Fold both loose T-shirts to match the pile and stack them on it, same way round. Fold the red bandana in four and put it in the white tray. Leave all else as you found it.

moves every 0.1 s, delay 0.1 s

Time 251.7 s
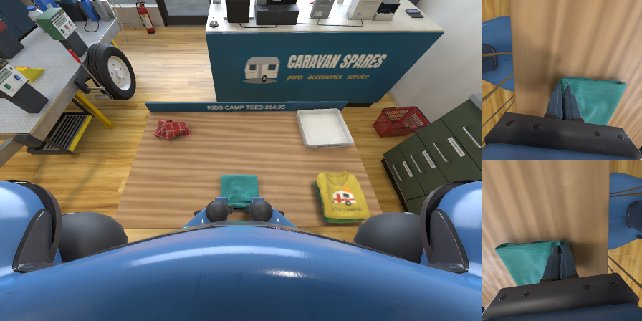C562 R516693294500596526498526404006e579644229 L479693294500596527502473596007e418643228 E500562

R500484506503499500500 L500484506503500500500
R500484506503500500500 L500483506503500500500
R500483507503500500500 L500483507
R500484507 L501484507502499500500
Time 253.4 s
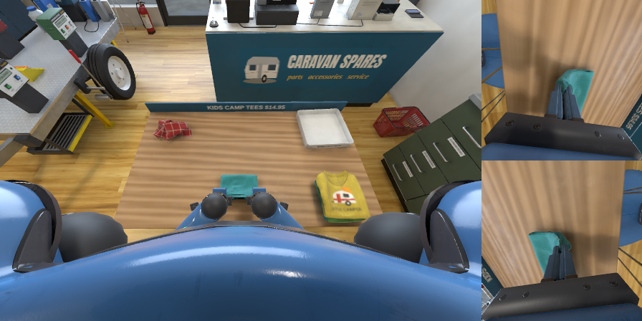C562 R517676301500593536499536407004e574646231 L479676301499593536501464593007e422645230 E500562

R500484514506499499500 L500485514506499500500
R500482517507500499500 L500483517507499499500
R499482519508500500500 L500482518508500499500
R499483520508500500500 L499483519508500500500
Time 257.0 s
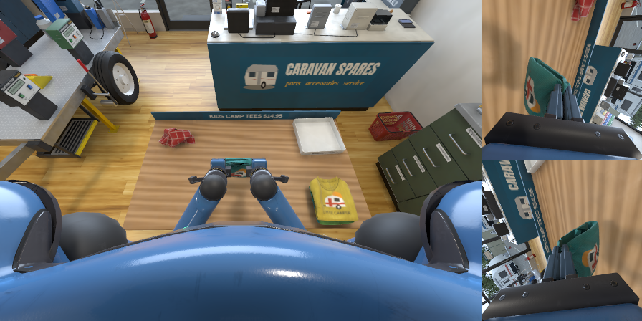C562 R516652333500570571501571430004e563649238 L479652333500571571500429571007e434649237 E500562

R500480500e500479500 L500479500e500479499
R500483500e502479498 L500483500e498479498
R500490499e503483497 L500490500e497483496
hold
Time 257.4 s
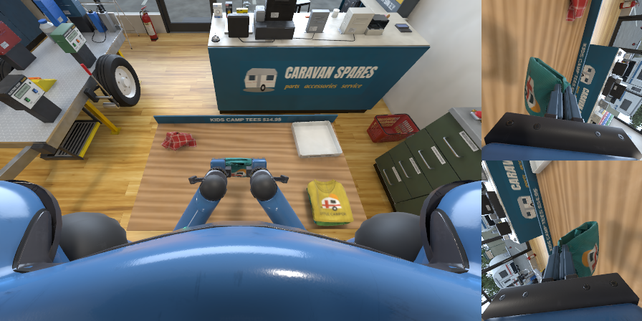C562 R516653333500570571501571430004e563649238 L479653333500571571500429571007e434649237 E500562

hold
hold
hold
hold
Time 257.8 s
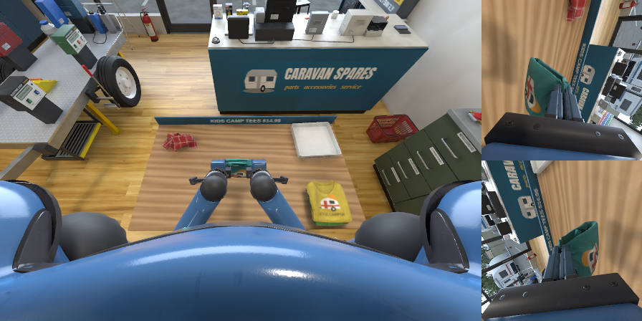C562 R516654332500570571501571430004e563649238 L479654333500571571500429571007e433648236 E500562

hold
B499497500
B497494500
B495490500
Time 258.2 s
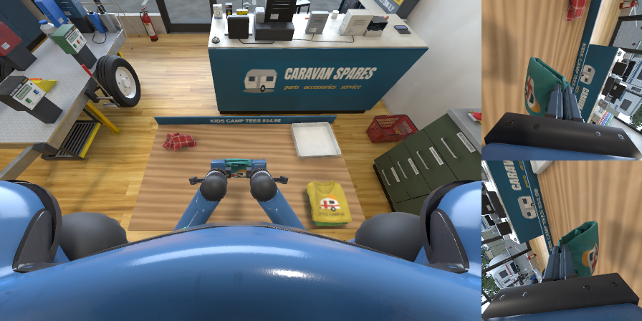C562 R516654332500570571501571430004e564649238 L480654332500571571500429571007e434648236 E500562

L502499499500500500500 B494485500
B493481500
B491478500
B489474500
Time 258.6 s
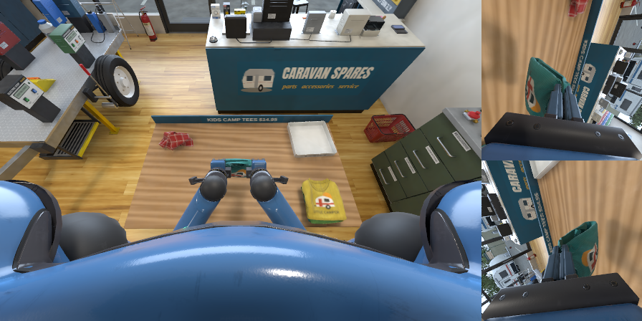C562 R516654332500570571501571430004e564649237 L479654333500571571500429571007e434649236 E500562

B487470500
B486467500
B485465500
B484462500
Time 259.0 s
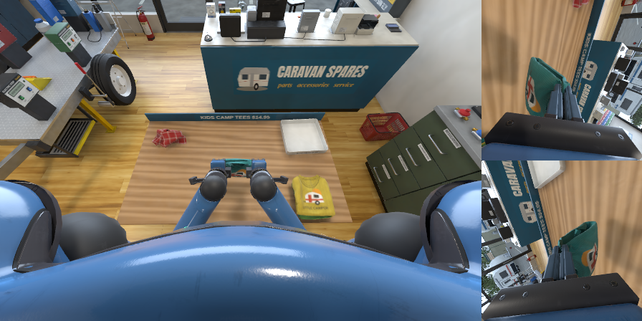C562 R516654332500570571501571430004e564649238 L479654333500571571500429571007e434649236 E500562

B483460500
B482457501
B481456501
B481454500
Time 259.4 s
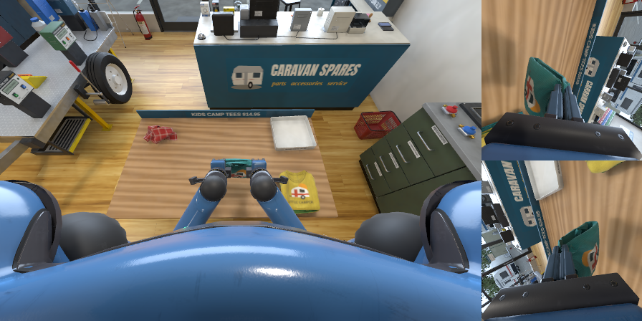C562 R516654332500570571501571430004e561649238 L479654332500571571500429571007e431649237 E500562

B481453500
B480453500
B480453500
B480453500
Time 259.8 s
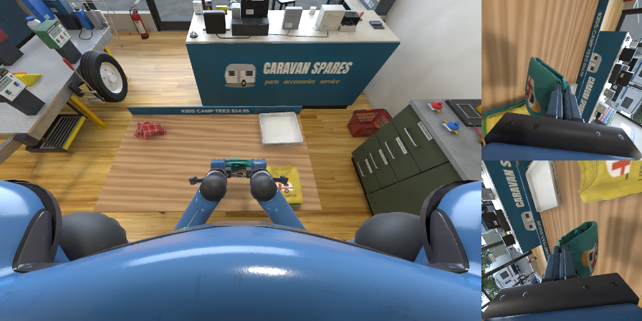C562 R516654332500570571501571430004e561649239 L479654333500571571500429571007e431649237 E500562

B480453501
B481454500
B481455500
B482456500
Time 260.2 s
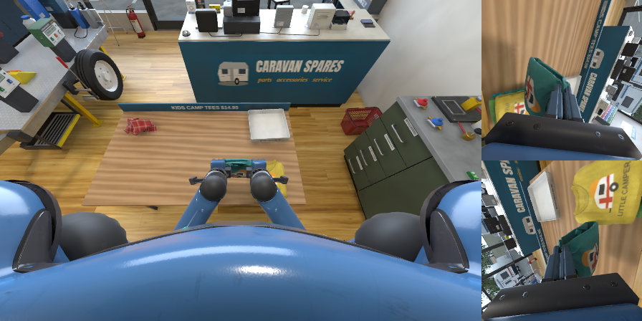C562 R516654333500570571501571430004e561649239 L479654333500571571500429571007e431649238 E500562

B482458500
B484461500
B485464501
B486466501
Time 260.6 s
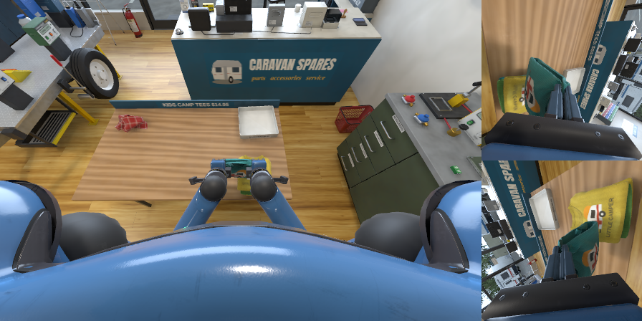C562 R516654333500570571501571430004e561649239 L479654333500571571500429571007e431649237 E500562

B487469500
B488472500
B490476500
B491480500
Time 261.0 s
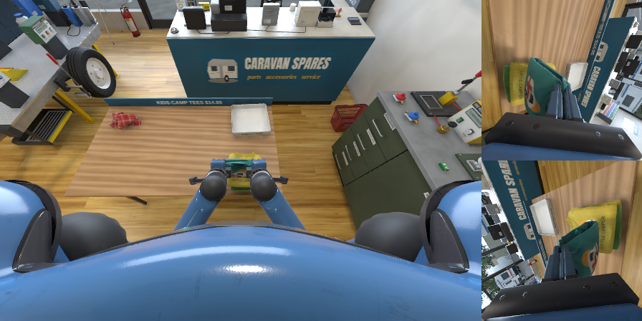C562 R516654332500570571501571430004e562649238 L479654333500571571500429571007e432649237 E500562

B493484500
B495487500
B497492500
B498496500
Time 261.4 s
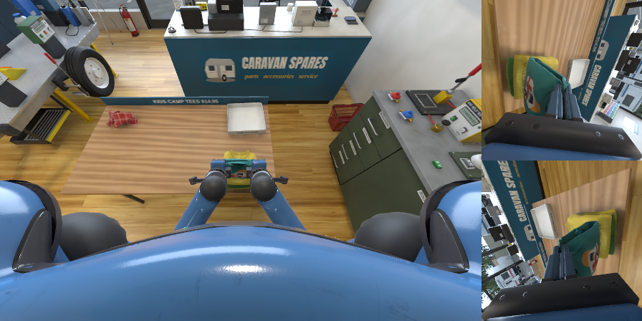C562 R516654333500570571501571430004e563649238 L479654333500571571500429571007e433649237 E500562

hold
hold
hold
hold
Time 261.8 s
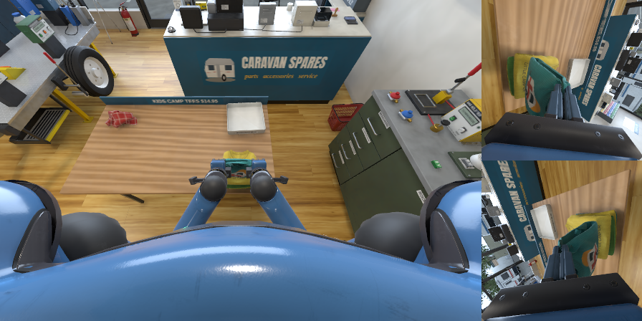C562 R516654332500570571501571430004e564649237 L479654333500571571500429571007e434649236 E500562

hold
hold
hold
hold
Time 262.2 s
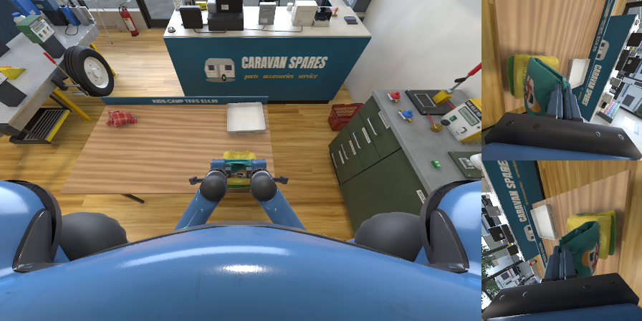C562 R516654332500570571501571430004e563649238 L479654333500571571500429571007e433649236 E500562

hold
R500500496 L500500496
R501500492499500500500 L500500492499500500500
R501502488498500500500 L501501488
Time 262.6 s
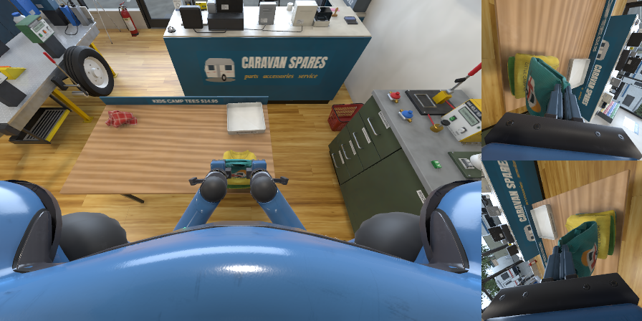C562 R516654331500571571501571429004e564649237 L479654331500571570500430571007e433648236 E500562

R501504484498500500500 L501504485498500500500
R501509483497500500500 L501509483496500500500
R501515484495501501500 L501515483495501500500
R501520489495501501500 L500520489496501500500
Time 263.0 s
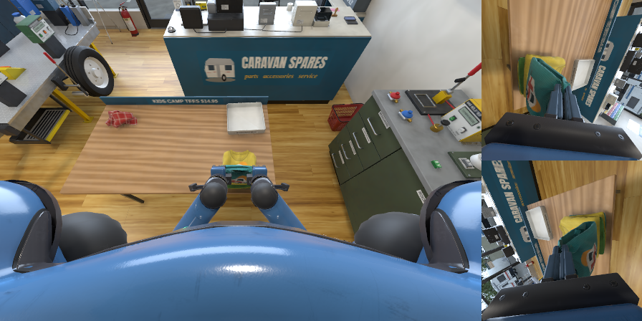C562 R516657325500574568500568426004e568648235 L480657325500574567500433574007e429648234 E500562

R500523494496500500500 L500523495497500500500
R500525498497500500500 L500525498497500500500
R500524500497500500500 L500524499496500500500
R500519504494500500500 L500519503494500500500
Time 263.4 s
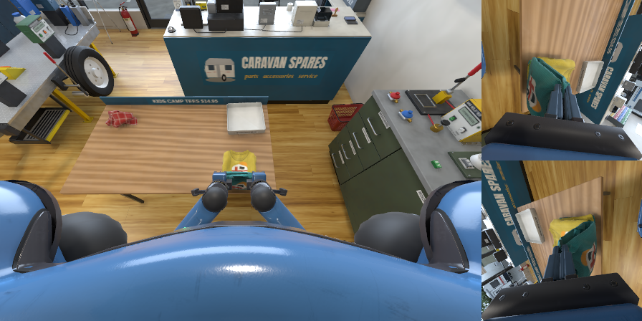C562 R517668322500577563500563423004e571647232 L480668323500577563501437577007e426646231 E500562

R500514509491500500500 L500514509492500500500
R500509516491500500500 L500509516491500500500
R500506521492500500500 L500506521492500500500
R501505523493500500500 L501504523493500500500
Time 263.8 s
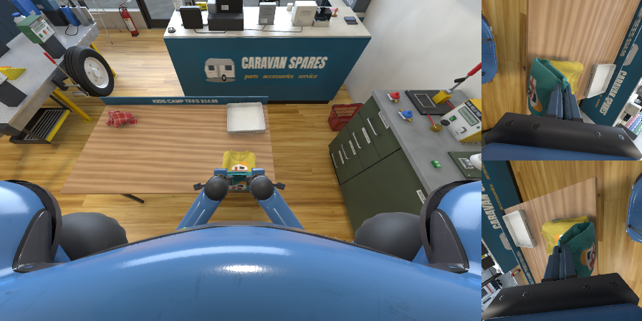C562 R517673328500584554499554416004e564649235 L480673328500584554500446584007e432648235 E500562

R501505523493500500500 L501505523493500500500
R500507521492500500500 L500508521492500500500
R500510519492500500500 L500511519491500500500
R500513518492500500500 L500513518491500500500
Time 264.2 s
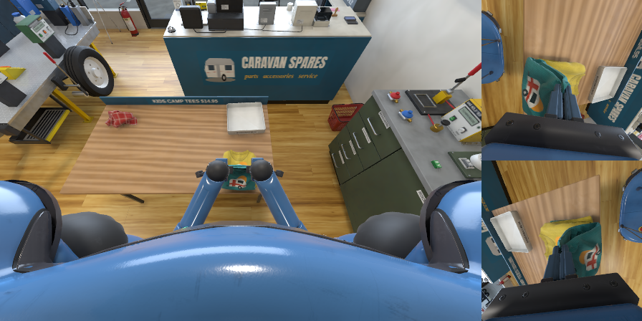C562 R517677338500591542499542409004e554650248 L480677338500591542501458591007e444650248 E500562

R500515517492500500500 L500515517492500500500
R500516516492500499500 L500516517493500500500
R501517516493500499500 L500516517493500500500
R500517516493500500500 L500516516493500500500
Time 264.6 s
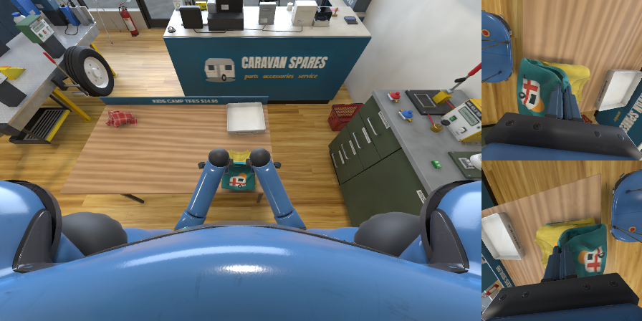C562 R517683345500595532500532405004e550650255 L480684345500595532501468595006e447650255 E500562

R500516516493500501500 L500516516493500500500
R500515517492500500500 L500516516492500500500
R500515517492500500500 L500516516492499500500
R500515517491500500500 L500515517492500500500
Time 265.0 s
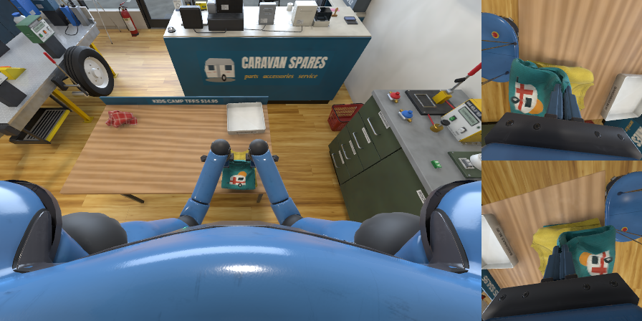C562 R517691352500598521500521402004e546649266 L480691352500598521500479598006e451649266 E500562

R500515517491500500500 L500514517491500500500
R500514517491500500500 L500514517490500500500
R500514517490500500500 L500514517490500500500
R499513517490500500500 L500513517490500499500
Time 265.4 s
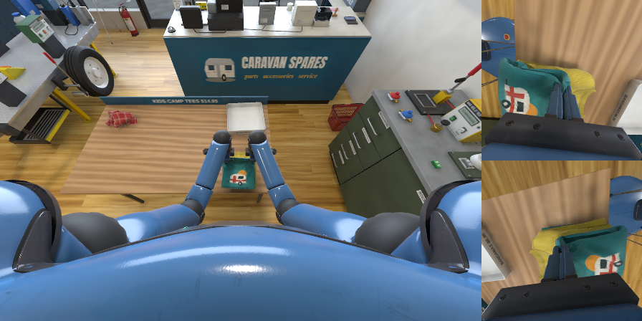C562 R517698360500600507500507400004e543645278 L480698360500600506500494600006e455645279 E500562

R500512516490500500500 L500513517490500499500
R500512516490500500500 L500512517491500500500
R500511517491500500500 L500511516492500500500
R500509516493500500500 L500509515493500500500
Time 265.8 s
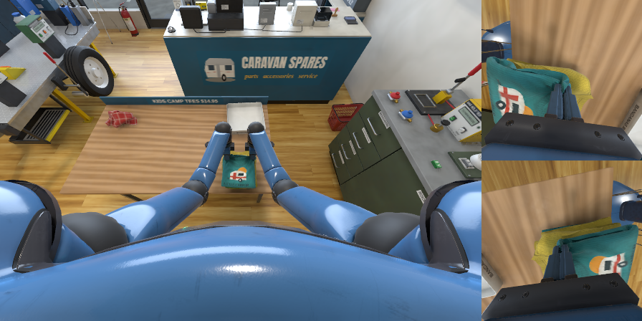C562 R517704367500600491500491400004e540637294 L480704367500600491500509600006e458638294 E500562

R500507512494500500500 L500507513494500500500
R500505508495500500500 L500504509495500500500
R500502505496500500500 L500502505496500500500
R500500502
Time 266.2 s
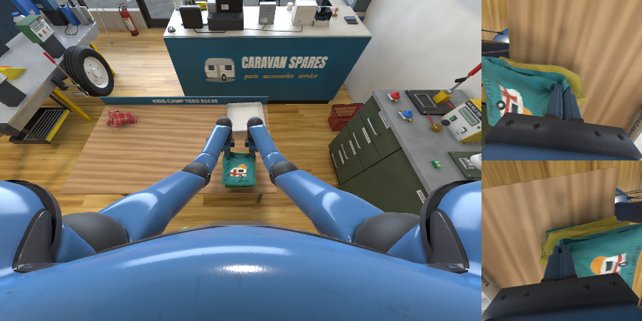C562 R517707372500598482500482402004e537627307 L480707372500598482500518598006e460629307 E500562

hold
hold
hold
hold
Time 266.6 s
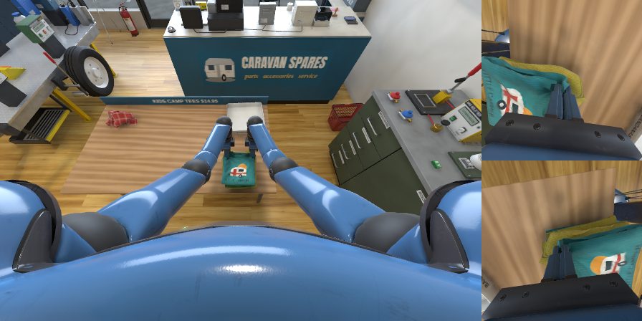C562 R517707373500598481500481402004e537625310 L480707373500598481500519598006e461627310 E500562

R501500503 L500500503
R501499506 L500500506
R501499507 L500499508
R501499507 L500499507
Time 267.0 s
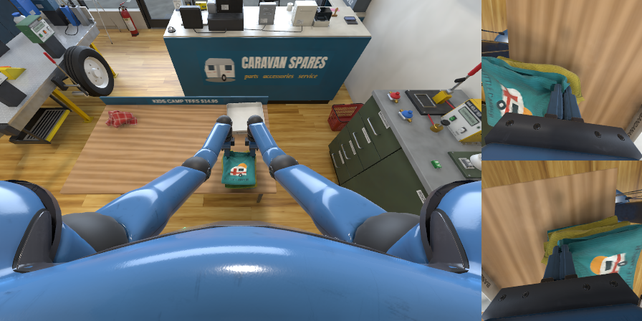C562 R517707374500598481500481402004e537624312 L480707374500598481500519598006e461625311 E500562

L500499504
R500499501
hold
hold
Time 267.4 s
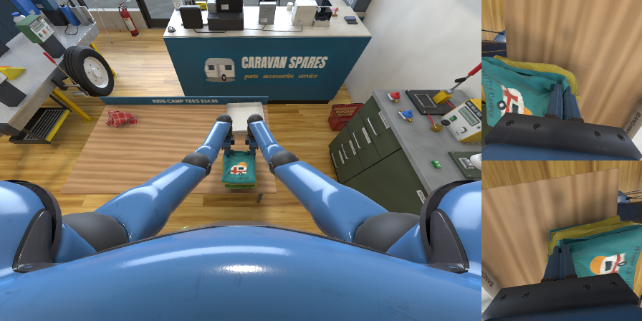C562 R518707376500598481500481402004e536621314 L480707376500598481500519598006e461622314 E500562

R500500502500500500510 L500500501
R500500503 L500501503500500500508
R500500504 L500501505
R500500504500500500518 L500500504500500500516
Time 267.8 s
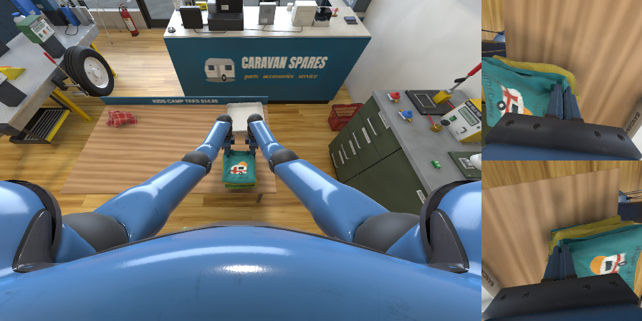C562 R518707376500598481500481402004e536620315 L480707377500598481500519598006e462621315 E500562

R500500504 L500500503
R500500503 L500500503
hold
hold
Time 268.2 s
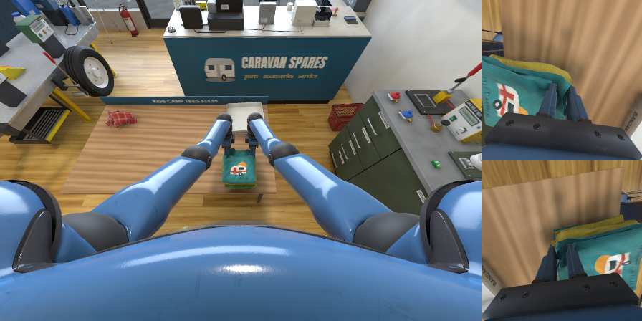C562 R518707378500598481500481402022e535616319 L480707378500598481500519598022e462618318 E500562

R500499502 L500499502
R500499503 L500499504
R500499504 L500498506
R500499503e497479514 L500498506e504472519
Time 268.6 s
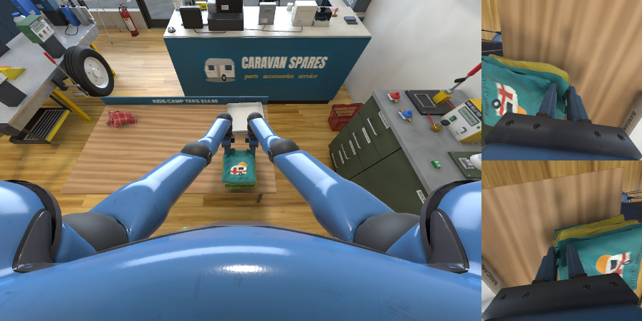C562 R518707379500598481500481402022e535613321 L480707379500598481500519598022e463615320 E500562

R500498502e498486509 Le503478515
L500498501
L500499499
hold
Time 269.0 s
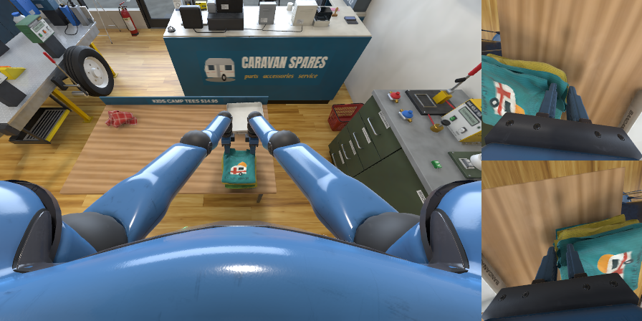C562 R518707380500598481500481402022e534607324 L480706381500598481500519598022e464607325 E500562

hold
R500498502501500500500e502513492 L500498502501500500500e499508495
R500494505503500500500e504527482 L500495506503500500500e497521486
R501491506504500500500e505529480 L499492506505500500500e495530479
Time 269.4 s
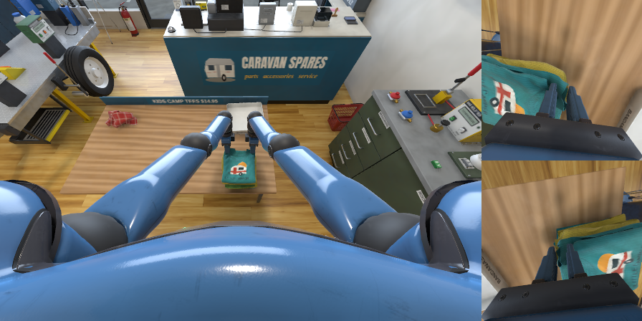C562 R518705381500599483500483401022e535613320 L480705382500599483500517599022e463612322 E500562

R504487507507500500500 L496488505507500500500
R507484508510500500500 L493484505510499500500
R511486504511500500508 L489485503511499500508
R517491498510500500500 L482492498510500501500
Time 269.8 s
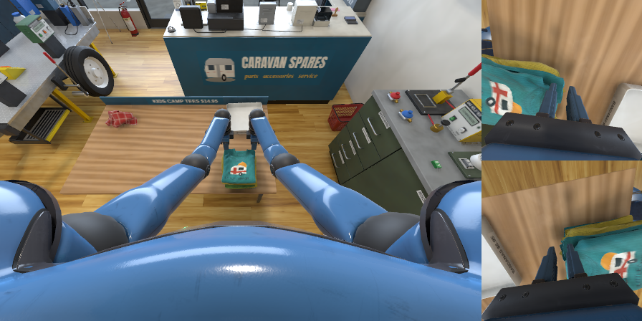C562 R520700384500600494500494400022e538623312 L478700384500600494500506600022e460623313 E500562

R522497492507500500500 L478497492507500501500
R524500487505500500500 L477499486505500500500
R523500483503500499500 L477500483503500500500
R523500482502500499500 L477501481502500500500
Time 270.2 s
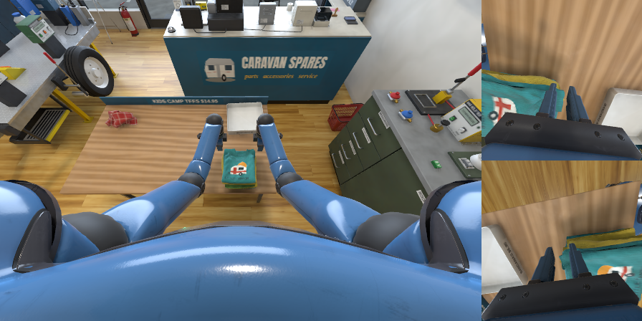C562 R530698378500600505500505400030e544636297 L468699379500600505500495600022e453637297 E500562

R523500481502500500500 L477500481502500500500
R523500480502500500500 L478500480502500500500
R520500482502500500500 L480500482502500500500
R516500487 L485500486
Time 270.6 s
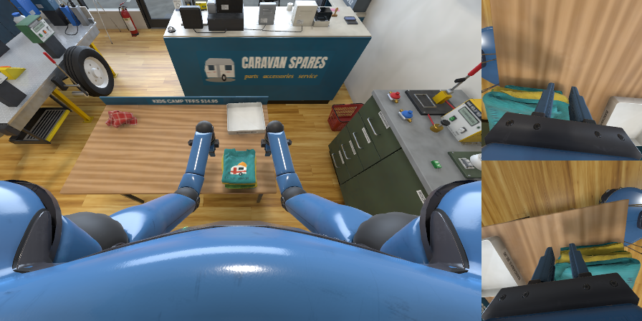C562 R539698371500600508500508400030e548641288 L459699372500600508500492600030e450642289 E500562

R510500492 L490500491
hold
R501501500
hold
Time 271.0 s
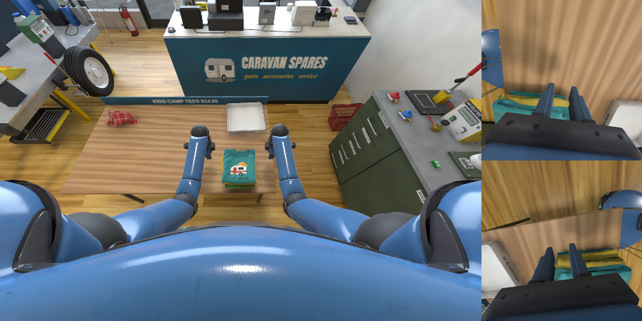C562 R543698368500600509500509400030e550644284 L455699369500600508500492600030e448644284 E500562

hold
R502496498501503500500 L497496499501497500500
R505493497501507501500 L493493498501493500500
R508490497501511502500 L489490496502489499500
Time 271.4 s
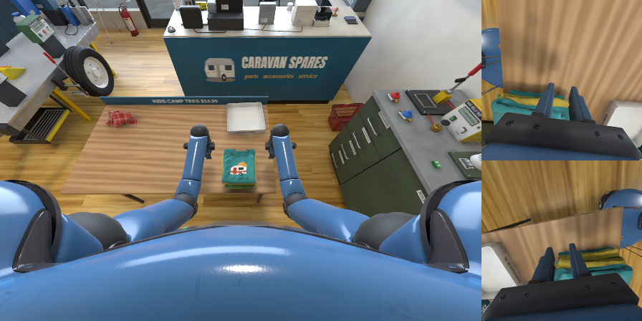C562 R543698368500600509497509400030e550644283 L454698368500600509497491600030e448644284 E500562

R510487497502514502504 L486487496502486498504
R511486496502515502500 L485485496502485498500
R511486496502515502500 L485486496502485498500
R511486496502515502500 L485486496502486498500
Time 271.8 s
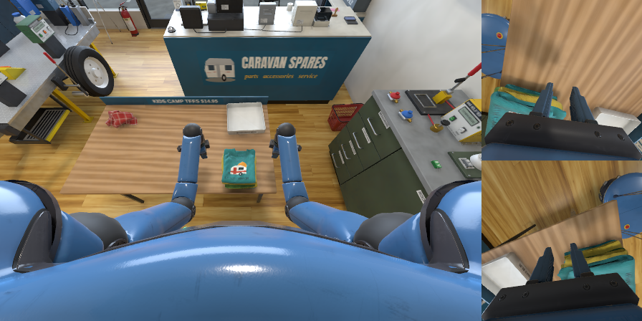C562 R548692366499599512476511404034e551645281 L448692367500599512476488596034e446645281 E500562

R511486496502515502500 L485486496501486498500
R511486497502515502500 L485486496502485498500
R511486497501515502506 L485486496502485498506
R512486496501515502500 L485486496502485498500
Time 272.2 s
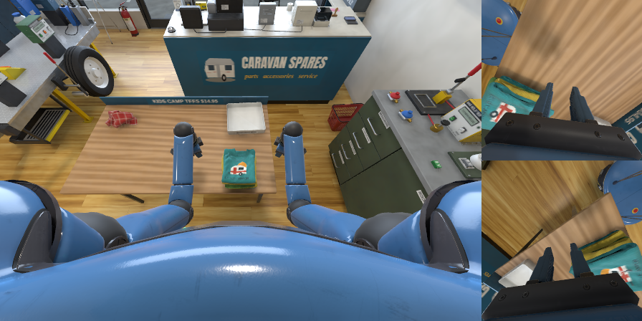C562 R553686365499599515454513412039e553646278 L442686365500599515454487588040e444646279 E500562

R511486496502514502500 L485486497502486498500
R509489496501512501500 L488488497501488499500
R507492498501509501500 L492492498500492499500
L496496499500496500500
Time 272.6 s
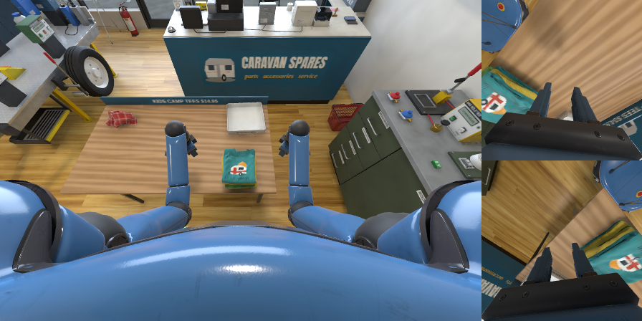C562 R557680363500598517437514424040e554646277 L436680364500598518438486577040e443646278 E500562

R501499500500501500500
L500500500500500500500
hold
hold
B501503500
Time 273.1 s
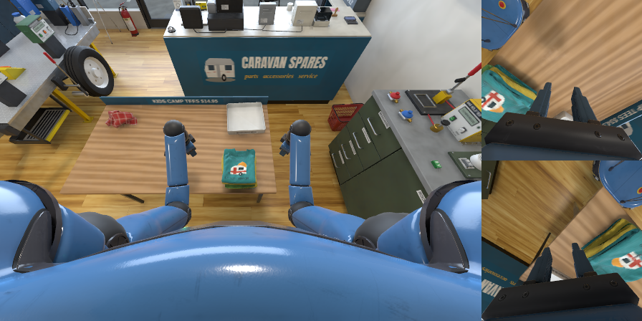C562 R558680363500598518435514425040e554646277 L435680364500598517436486576040e443646277 E500562

B502508500
B504515500
B505521500
B507526500
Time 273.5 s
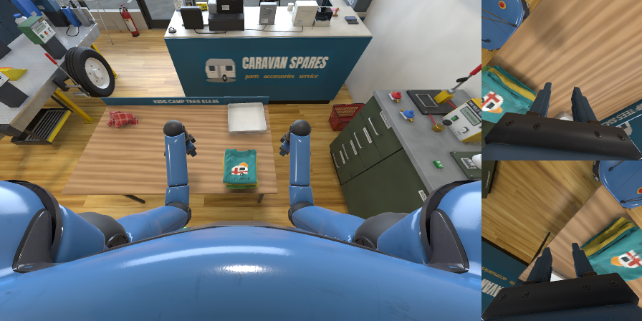C562 R557680363500598518435514425040e553646277 L435680364499598518436486576040e441646278 E500562

B508531500
B509537500
B510542500
B512547500
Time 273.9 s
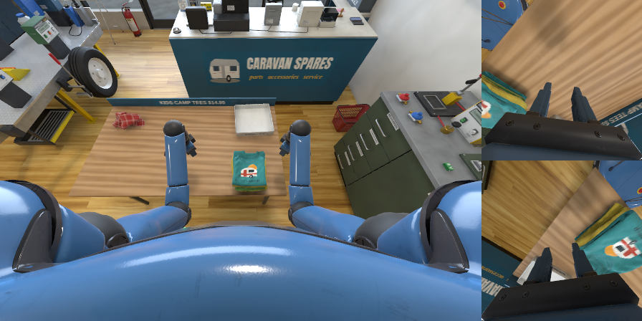C562 R557680363500598518435514425040e551646277 L435680364500598517436486576040e440646278 E500562

B513551501
B514555501
B515558500
B516562500
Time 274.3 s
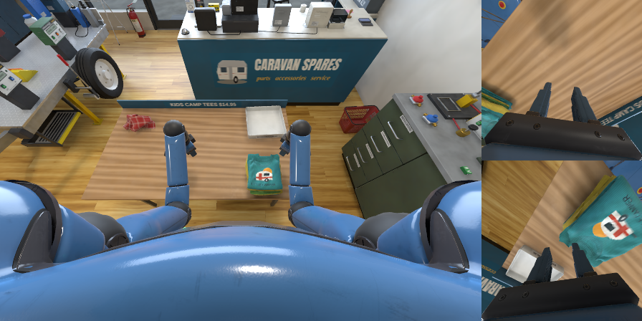C562 R557680363500598518435514425040e554646277 L435680364500598518436486576040e442646278 E500562

B516564500
B516566500
B517568500
B518570501
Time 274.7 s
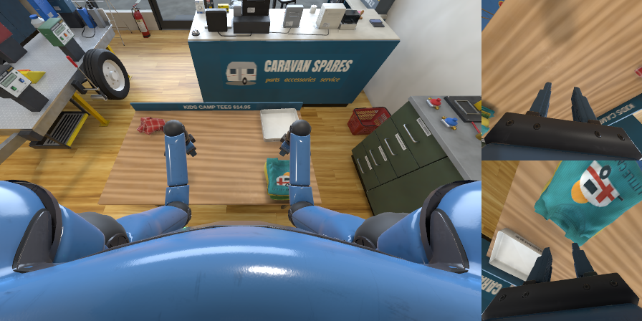C562 R558680363500598518435514425040e554646277 L435680364500598517436486576040e442646277 E500562

B518570501
B518570500
B518570500
B517569500
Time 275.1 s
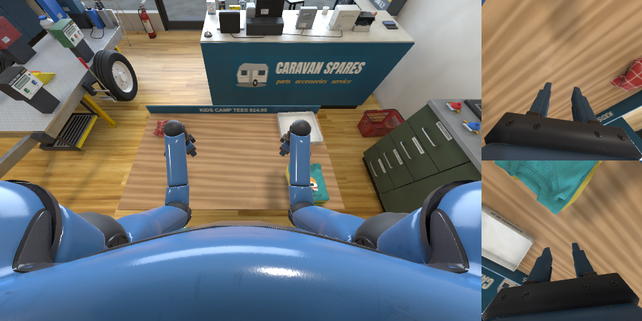C562 R558680363500598518435514425040e554646277 L435680364500598517436486576040e443646277 E500562

B517568500
B517566500
B516563501
B515560501
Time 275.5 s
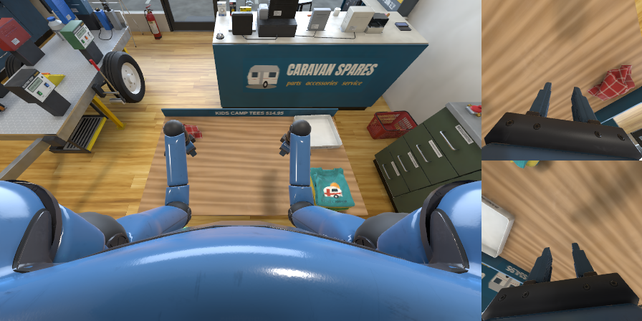C562 R558680363500598518435514425040e554646277 L435680364500598518436486576040e443646278 E500562

B514557500
B514554500
B513550500
B511545500
